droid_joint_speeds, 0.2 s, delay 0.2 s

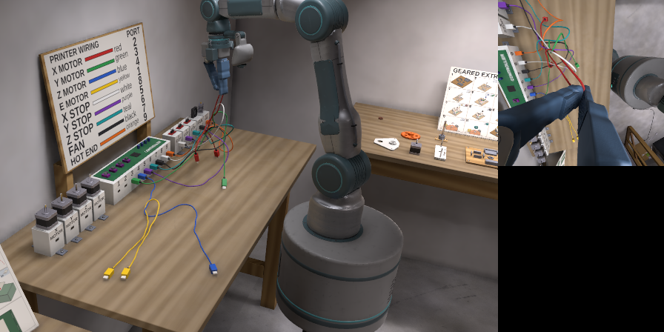R joints 23 12 89 0 87 -90, 460 -180 1176, -15 5 -99, -92 37 15, 0. Torso joints 143. Base. Camera -115 1342 1701, 26 -86 -43, -94 -33 7

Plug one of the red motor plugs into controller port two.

[-0.03, -0.03, -0.05, 0.00, 0.08, 0.03, 1.00, 0.000, 0.000, 0.000, 0.00]
